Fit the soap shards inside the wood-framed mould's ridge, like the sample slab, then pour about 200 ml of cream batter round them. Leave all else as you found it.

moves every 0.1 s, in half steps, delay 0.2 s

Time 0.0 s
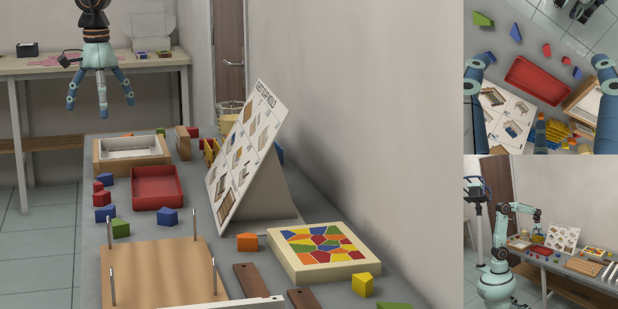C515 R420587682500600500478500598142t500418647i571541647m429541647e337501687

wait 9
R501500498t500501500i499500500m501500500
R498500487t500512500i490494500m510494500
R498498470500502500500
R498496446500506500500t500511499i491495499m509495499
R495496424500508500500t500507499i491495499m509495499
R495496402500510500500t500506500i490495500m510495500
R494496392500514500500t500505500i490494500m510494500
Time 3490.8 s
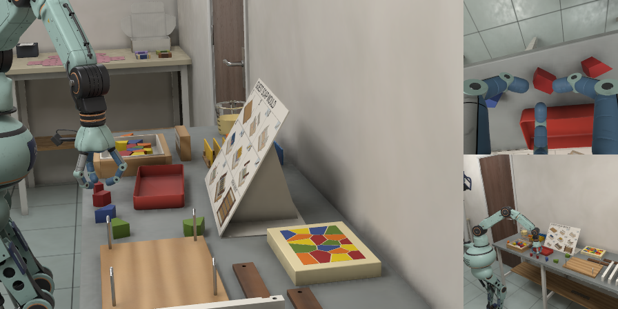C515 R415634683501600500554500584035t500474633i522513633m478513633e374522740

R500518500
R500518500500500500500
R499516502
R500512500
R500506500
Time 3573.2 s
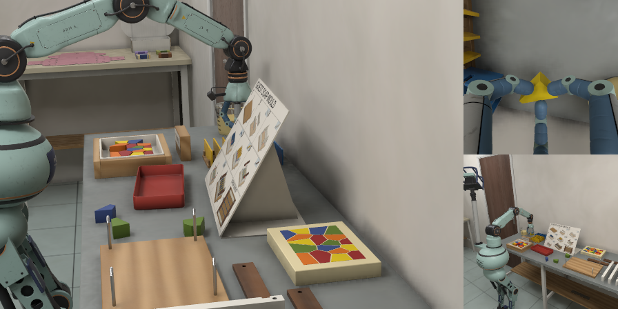C515 R501633820500600500509500600023t500481633i516509632m483510633e425536795

hold
R500500500
hold
R500498500
R498486499502506501500
R496472501502514501500
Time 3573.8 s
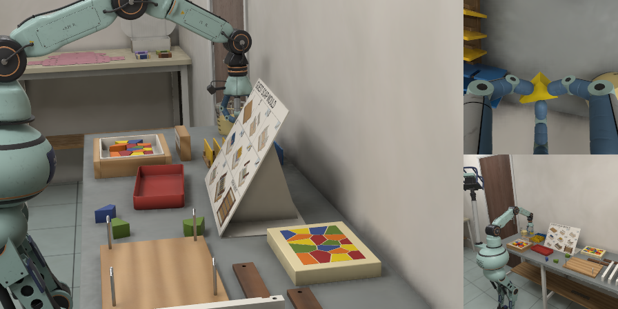C515 R500630820500600500509500600023t500481633i516509632m483510633e425535795

R485458501500526500500
R472450501500536500500
R460454498500544500500
R449464499499550502500
R441474500499558502500
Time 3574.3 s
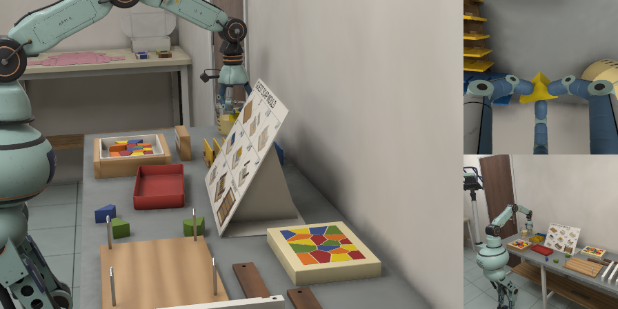C515 R495619820500600501535499594023t500481633i516509632m483510633e419524794

R432480499500566500500
R429488498500572500500
R424494498499578502500t500504497i495498498m507496496
R426500499499578502500
R428502500499580502500
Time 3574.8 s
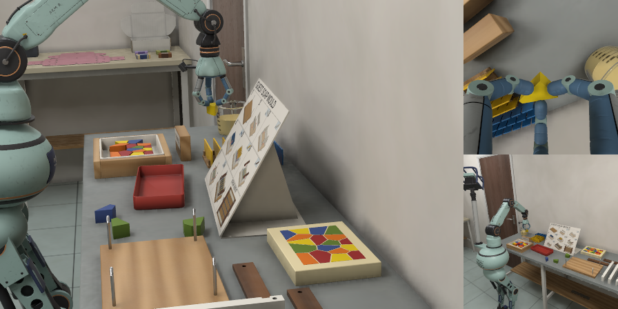C515 R476615819500600501584499554022t500481633i516509632m483510633e408507792

R428502500499580502500
R428504500499580502500
R426504499499578502500
R422506499499578502500
R417506500499578502500
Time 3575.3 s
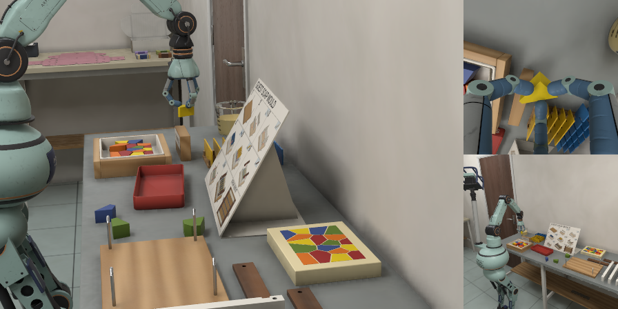C515 R458616819500600500599500488022t500481632i516510633m483510633e399499791

R415506499500576500500
R413506499500572500500
R420506499499558502500
R437504499499540502500
R460502498499524502500
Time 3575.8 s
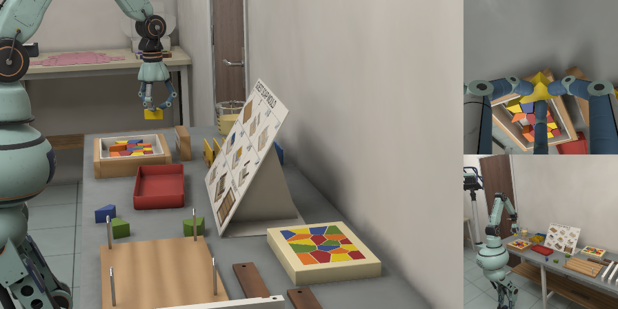C515 R433618819500600500565500424022t500481632i516510633m483511633e385489790

R483502500
R496500501
R500500500
hold
hold
B498497500
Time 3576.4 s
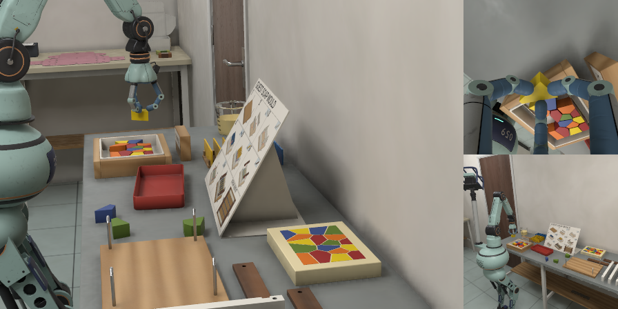C515 R427618819500600500557500418022t500481632i516510633m483511633e383488790

B494491500
B490484500
B486477500
B484472500
B482468500
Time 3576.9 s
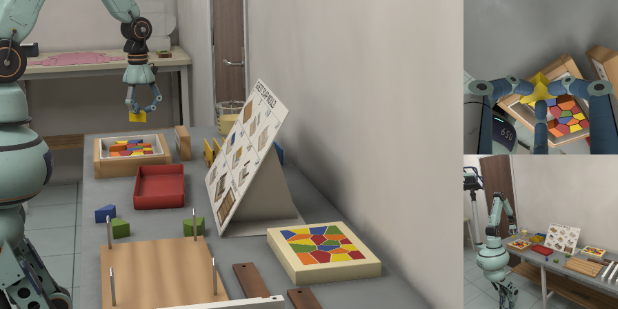C515 R426619814499600500557500418022t500481632i516510633m483511633e382488786

B481467499
B480467499
B481468500
B483471500
B485474500
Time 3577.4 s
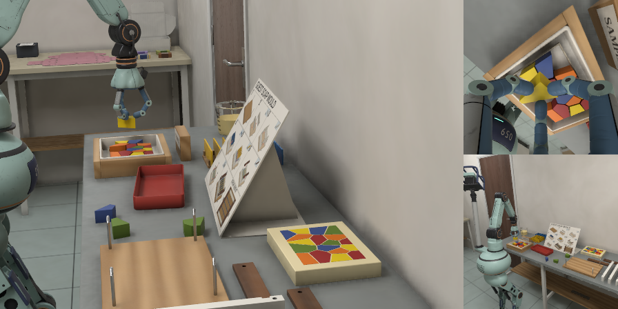C515 R419618792499600500557500418022t500481632i516510633m483511633e375488763

B487478500
B491484500
B495491500
hold
hold
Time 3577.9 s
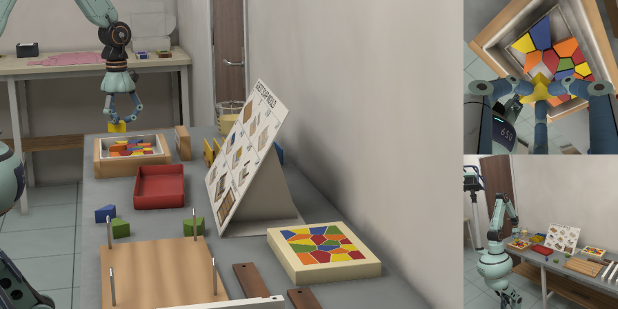C515 R415618779500600500557501418022t500481632i516510633m483511633e371488751

hold
hold
hold
R498516495500506500500t500503498
R496532494502514501500
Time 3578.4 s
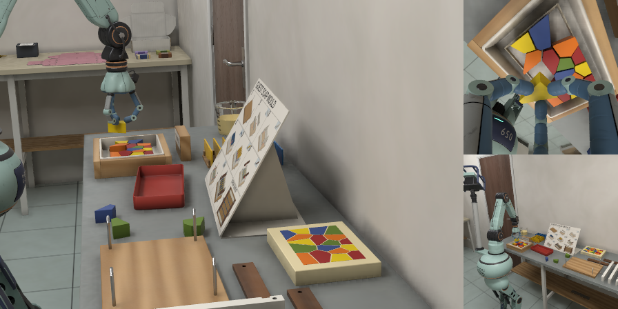C515 R416618780499600500557500418022t500481632i516510633m483511633e371488751

R498538495503516499500
R498536495503514499500
R499522497t500503499i497499498m506497496
hold
Rm507496496
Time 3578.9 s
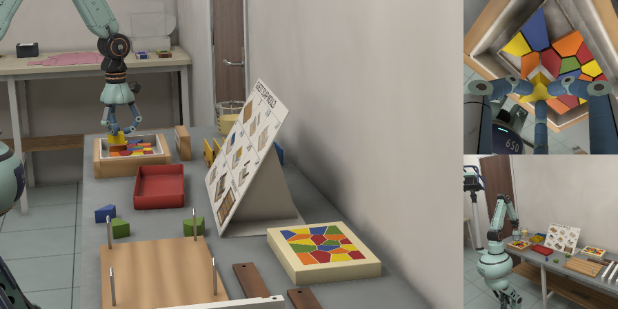C515 R415627779500600502547502412022t500481632i515509633m483511633e376492753

hold
hold
R499504502496498501500
R501510504491494501500
R501514504
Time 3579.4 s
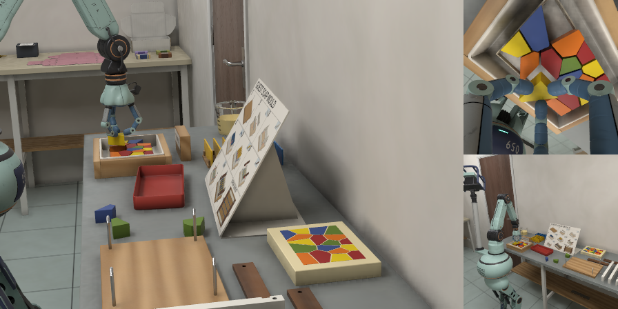C515 R415627779500600500548501412022t500481633i516510633m483510633e376492754

R500514500498498499500m505497496
R500516500
R501516503
R502516505m505497497
R503516503
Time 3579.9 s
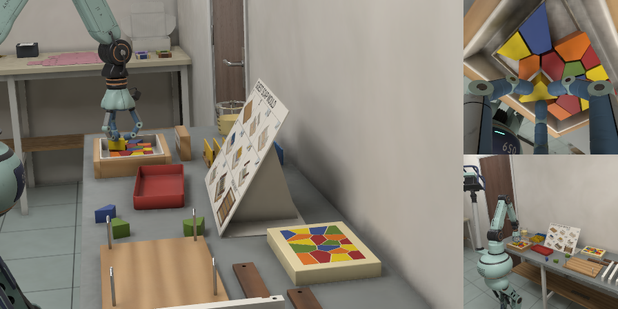C515 R415631779500600498550498413022t500481633i516510633m483510633e379494756

R503512503
R501508503
R500506500
R500506500
R500506500
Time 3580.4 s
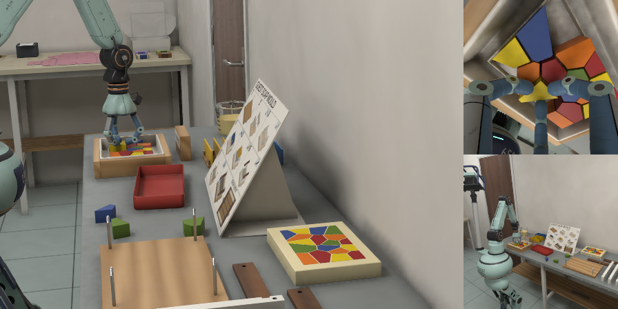C515 R416634780500600498550498413022t500481633i516510633m483510633e381496758

R500504500t500502499i498499499m504498498
R500502500t500501500i499500500m501499500
Rt500499500i501501500m499501500
Rt500497500i503502500m497502500
hold
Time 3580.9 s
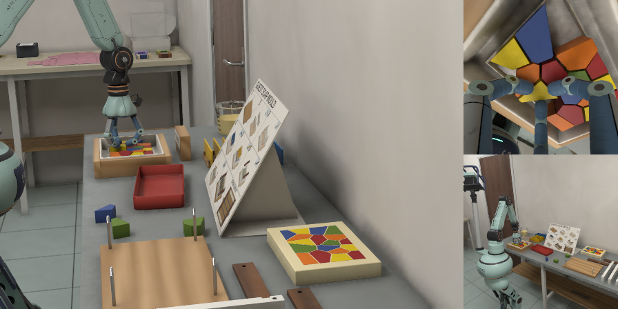C515 R416636780500600498550498413023t500481633i516510633m483510633e382497759

Ri503501500m498501500
hold
R500494500m500499500
R500488500
R500478500
R500470500
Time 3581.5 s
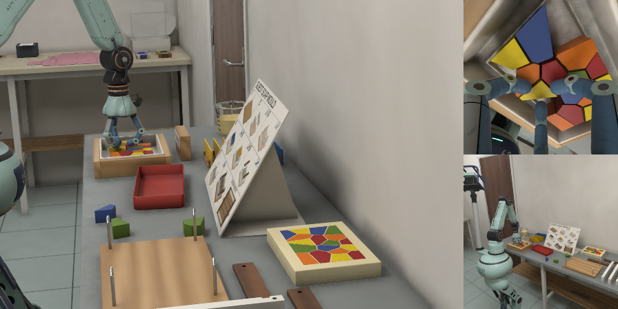C515 R416635780500600498550498413029t500478633i519512633m480512633e382497758

R500466500
R500468500
R500480500
hold
hold
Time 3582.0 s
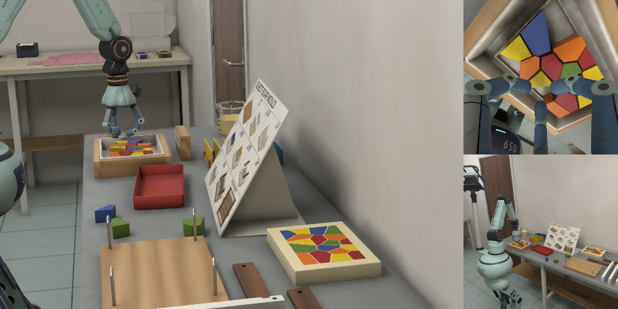C515 R416627780500600498550498413029t500477633i519512633m480511633e377493755

hold
hold
R505496487t500492500i507504500m493504500
R511492470
R520492444500502500500
R531496420
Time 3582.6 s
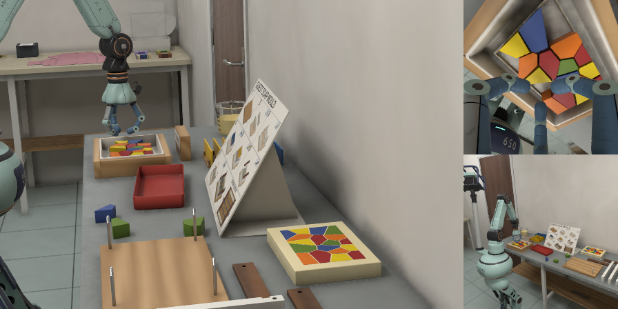C515 R417626777500600498550498413039t500472633i523514633m476514633e376492753

R539500397500502500500
R543500388500504500500i501500500
R544500384
R546500383498504499500
R544500384498504499500
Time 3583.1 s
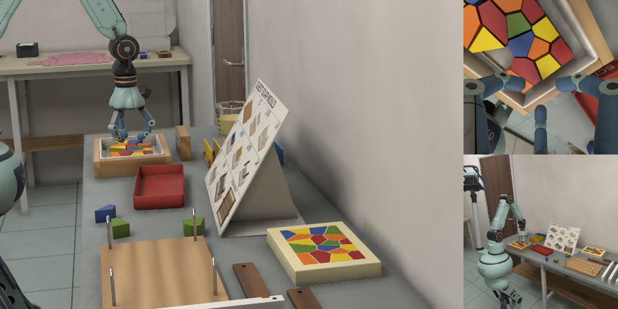C515 R427625750499600499547499412045t500469633i526515633m474515633e380491740

R543500386498504499500
R544500384498506499500
R544502384498506499500
R546500385499504497500
R545500387500504500500
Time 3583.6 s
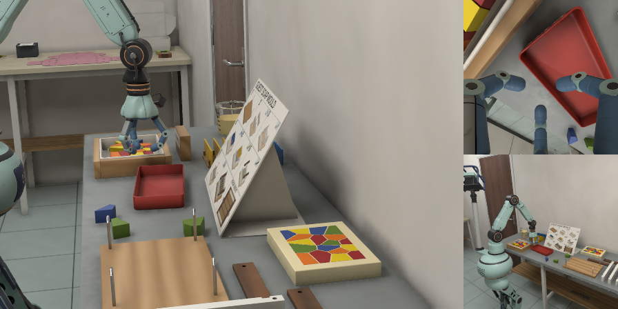C515 R438625721499600499544499410045t500469633i526515633m474515633e385494729

R544500384500506500500
R544502384
R543502386498504499500
R543500386498506499500
R546500385499506497500
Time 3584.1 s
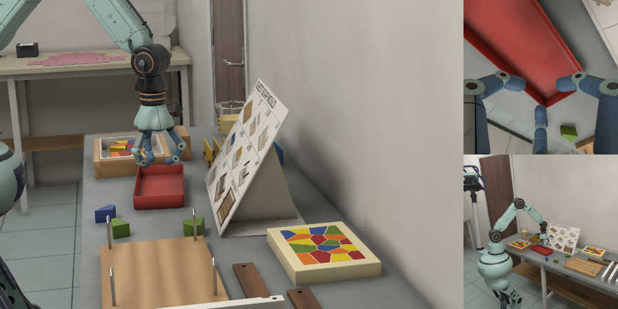C515 R451625687499600500539500408045t500469633i526515633m474515633e394504710

R545502387499504497500
R543502386500504500500
R544502384500504500500
R544504384498504499500
R542508390
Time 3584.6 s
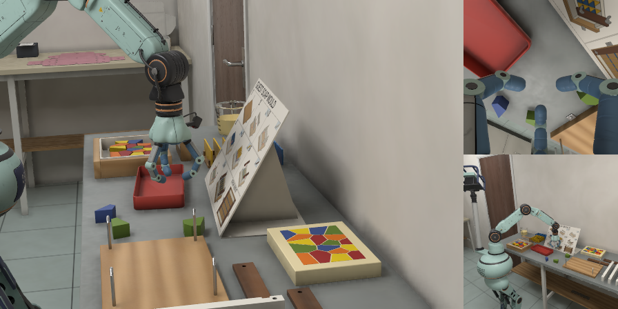C515 R464625655499600500535501406045t500469633i526515633m474515633e400520693

R537520403499502497500
R534532419
R521536448499502497500
R510532478
R505518493
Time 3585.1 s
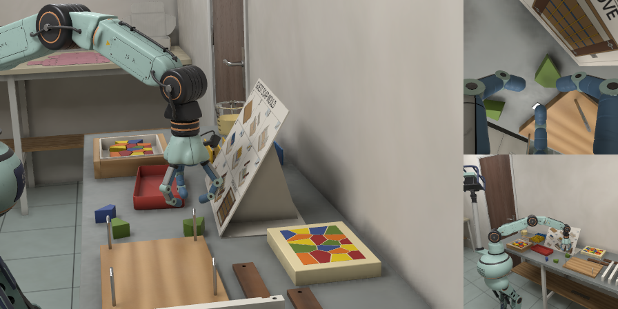C515 R472630632500600500533501406045t500469633i526515633m474515633e405541680

hold
hold
hold
R504508501500498500500
R506516502499496502500
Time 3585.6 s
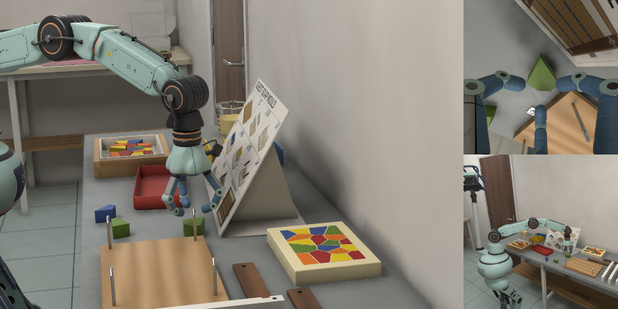C515 R473634630500600500533500406045t500469633i526515633m474515633e405547679

R504520501
R502520501
R500518500
R500516500
R500512500
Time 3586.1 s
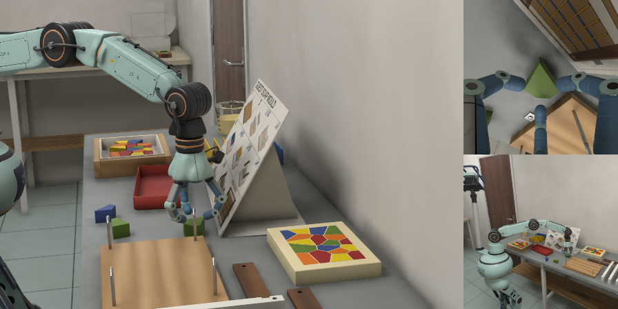C515 R474638630500600499535500406045t500469633i526515633m474515633e406552678

R500506500
hold
R499502502t500503500i495497500m505497500
hold
R500500500t500507500
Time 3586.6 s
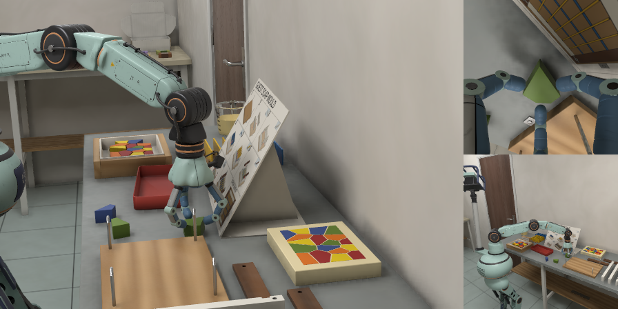C515 R474640630500600499535500406045t500469633i526515633m474515633e406553678

Ri495497500m505497500
Rt500505500i499500500m501500500
Rt500500499i498499499m502499499
Rt500502498i495497497m505497497
hold
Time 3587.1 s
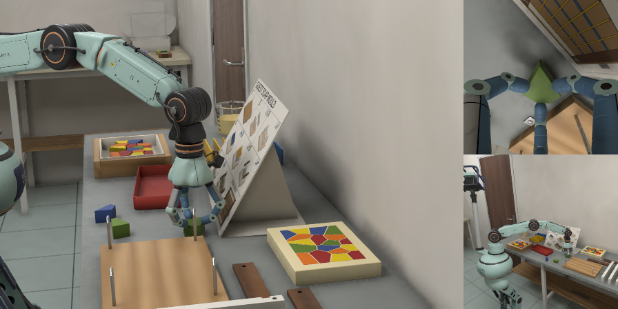C515 R474640630500600499535500406034t500475633i522512633m478512633e406552678

Rt500502498
hold
R500500500
R500498500
R500492500m506498497
R500484500
R500480500
R500472500
R500466500
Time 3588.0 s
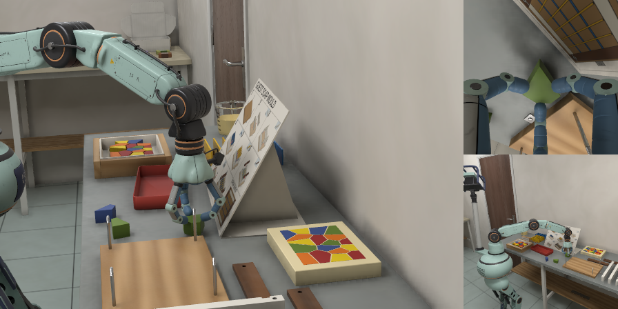C515 R474637630500600499535500406034t500475632i522512633m478512633e406551679

R500468500
R500474500
R500484500
hold
hold
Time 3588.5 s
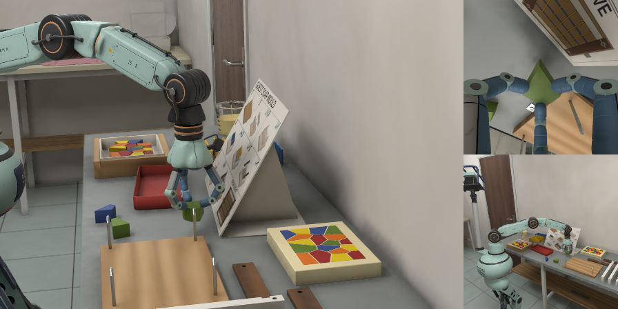C515 R474630630500600499535500406034t500475632i522512633m478512633e405547679

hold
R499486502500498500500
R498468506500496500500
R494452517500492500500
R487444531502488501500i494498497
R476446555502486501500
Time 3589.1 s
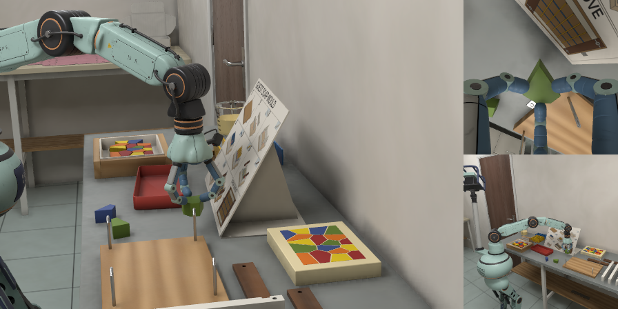C515 R473626631500600499537500407034t500475632i522512633m478512633e404541681

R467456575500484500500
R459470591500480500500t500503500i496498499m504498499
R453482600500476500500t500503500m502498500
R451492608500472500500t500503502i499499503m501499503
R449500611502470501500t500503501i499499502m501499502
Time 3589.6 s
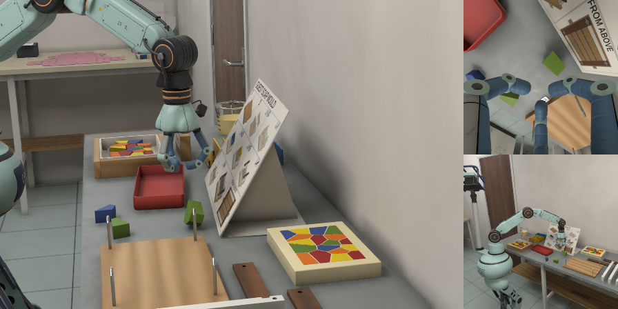C515 R465614650501600499551499414023t500478631i516510630m484510630e397514694

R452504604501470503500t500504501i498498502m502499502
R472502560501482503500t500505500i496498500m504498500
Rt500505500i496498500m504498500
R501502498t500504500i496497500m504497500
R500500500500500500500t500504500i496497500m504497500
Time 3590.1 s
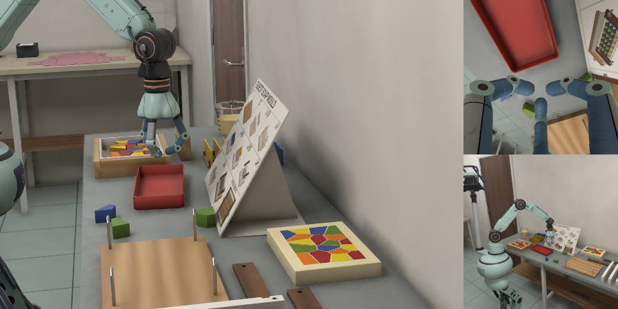C515 R454614673501600499569499427015t500484632i513508632m487508632e391503705

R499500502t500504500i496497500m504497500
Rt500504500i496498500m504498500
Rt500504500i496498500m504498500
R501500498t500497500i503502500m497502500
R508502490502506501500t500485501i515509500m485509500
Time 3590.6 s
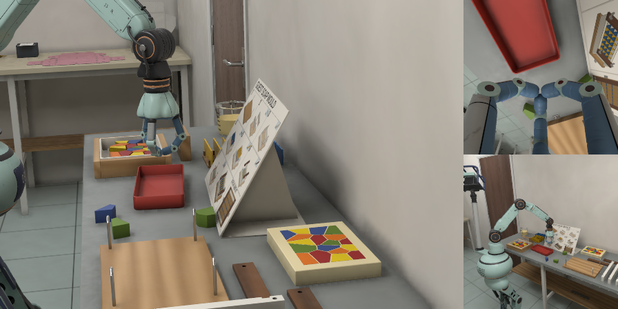C515 R454614673501600499569499428002t500490632i508504633m493504633e391503705

R518506479502514501500t500477503i525515506m475515506
R531512462504532501500t500474511i532519514m467519514
R544514448508552501500t500472513i525514513
R550516439510568502500
R553518436511576504500t500489504
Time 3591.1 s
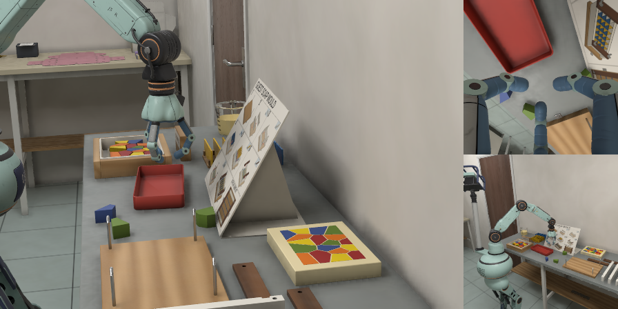C515 R458615669500600501559501419048t500469637i528516639m472516639e394507702

R549520441511572506500t500496501
R544520448508566507500t500499500
R537524456506556506500
R530528464505542504500
R520530475503530503500
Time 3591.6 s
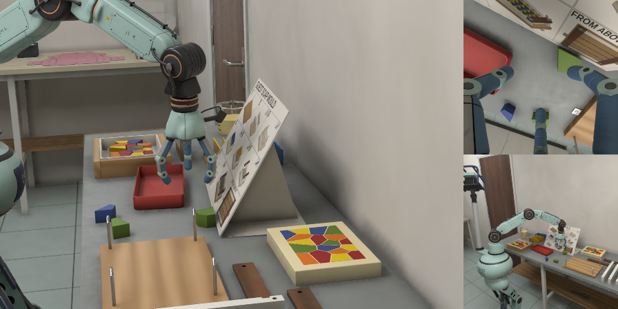C515 R473620652498599512491512401084t500450647i543525647m457525647e405533686

R511528487502520501500
R506518496500510500500
hold
hold
hold
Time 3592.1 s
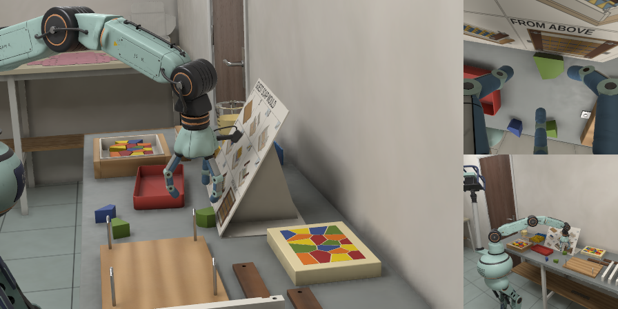C515 R477627647499599515470514406084t500450647i543525647m457525647e407544683

R500514500
R500528500500498500500
R500532500
R500530500
R500528500
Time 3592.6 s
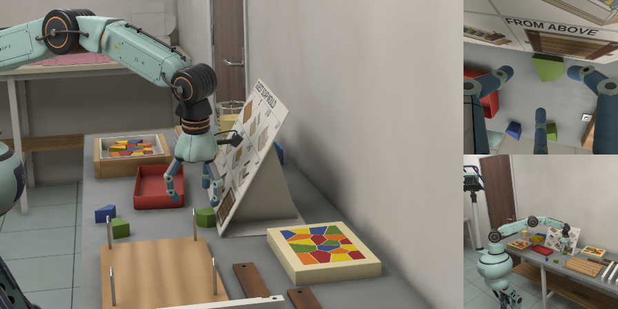C515 R477631647499599515471514405084t500450647i543525647m457525647e407546683

R500526500
R500520500
R500514500
R499506502
R498502506
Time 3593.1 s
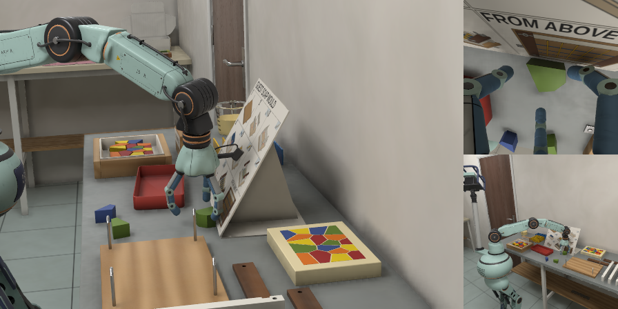C515 R477637647499599515471514405084t500450647i543525647m457525647e408549682

R496500511
R492500516
R493500521
R492500523
R492500523
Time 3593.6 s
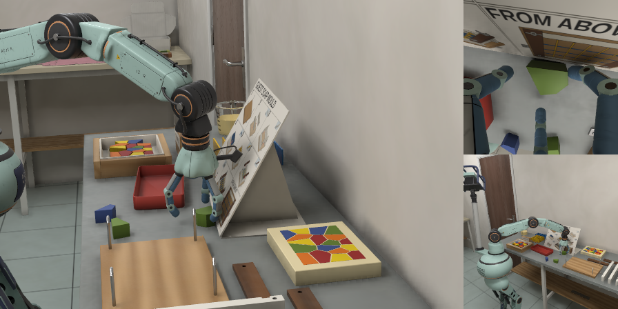C515 R476638649499599515471514405084t500450647i543525647m457525647e408546683

R492498523
R493500521
R495500519
R497500514
R497498509
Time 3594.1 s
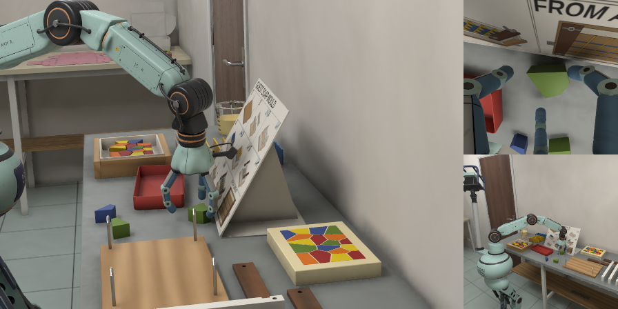C515 R474638655499599515471514405084t500450647i543525647m457525647e407539687

hold
hold
R501498498
R501494496
R501482496
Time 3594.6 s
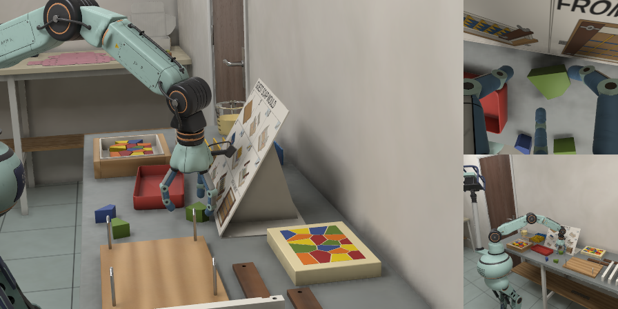C515 R473638658499599515471514405084t500450647i543525647m457525647e407537688

R501470498
R502462494
R507460488
R510468478
R512478472
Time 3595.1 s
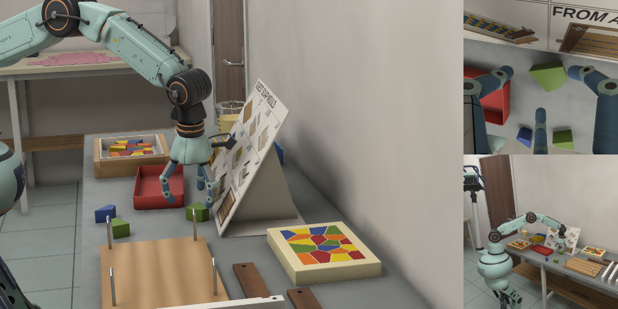C515 R474631656499599515471514405084t500450647i543525647m457525647e406535688

R509490482
hold
R500500500
hold
R500498500t500506500i495497500m505497500
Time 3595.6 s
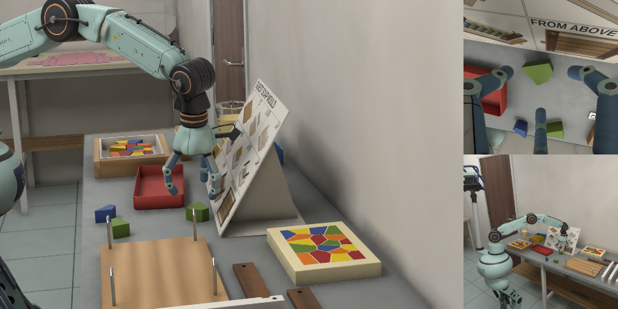C515 R476627652499599515471514405084t500450647i543525647m457525647e406538686

R500486500500506500500t500512494i490494493m510494493
R500472500497514501500t500512492i490494492m510494492
R500452500496526501500t500511489i489494488m511494487
R501444503493534502500t500509493i498499499m502499499
R497460509495532502500t500505499i496498499m504498499
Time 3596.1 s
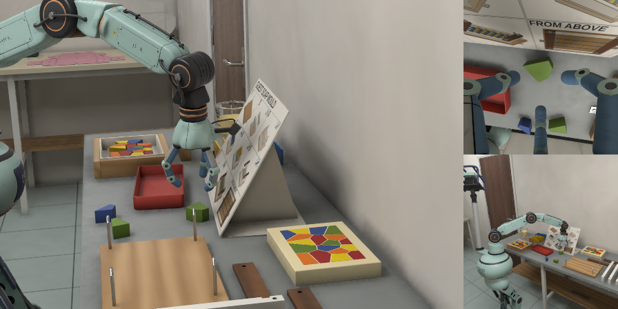C515 R476621652500599513461512409058t500463639i532518639m468518638e405533687

R497486514497528503500t500499500i497498496m503498497
R498518512495534502500t500498499i497499494m503498494
R500546506493542502500t500499497i498499495m502499495
R499566502494546500500t500502496
R499576502492550499500t500503498m501500499
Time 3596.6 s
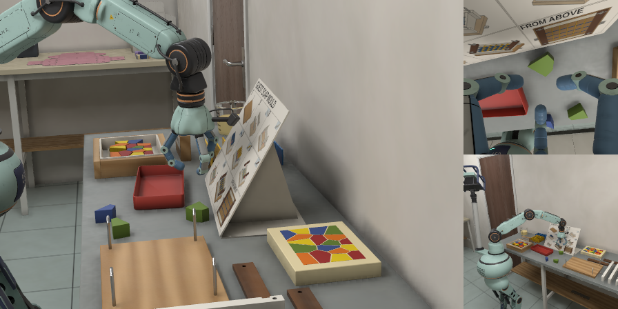C515 R475620654502600508433507426048t500466635i527516633m473516633e404528690

R500558500494536500500t500502501i497498498m504498499
R500538500496520499500t500500501i499500500m500500501
R500520500i498499500m501499500
R499506502500502500500t500501498i501501501m498501501
hold
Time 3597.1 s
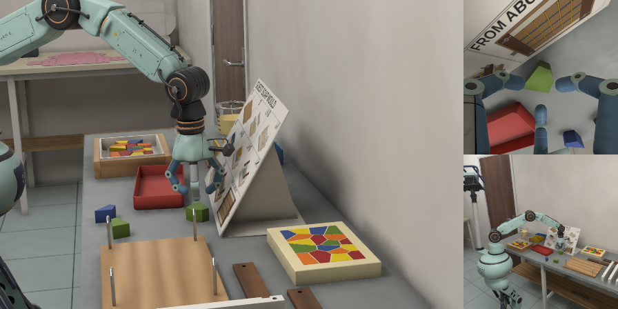C515 R475634654504600503415505448045t500468634i526515632m474515633e406532691

hold
R500508500
R498516499
R500520500
R500518500
R500516500
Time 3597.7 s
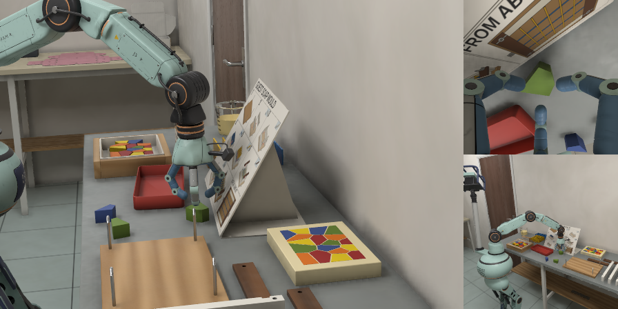C515 R475636654504600503415505448046t500469633i526516633m473516633e407533690

R500514500
R500512500
R500508500
hold
hold
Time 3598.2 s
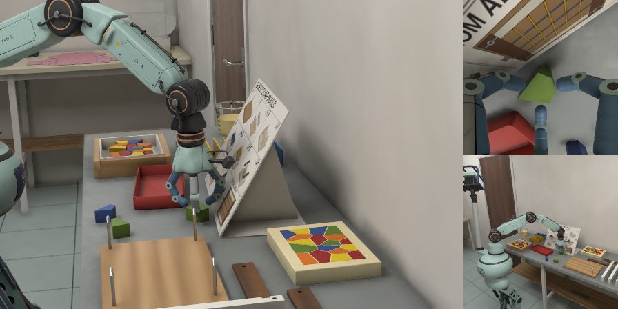C515 R475640654504600503415505448046t500469633i526516633m473516633e408535690

Rt500503500i496497500m505497500
hold
Rt500503500i495497500
Rt500506500i495497500m505497500
Ri495497500m505497500
Ri499500500m501500500
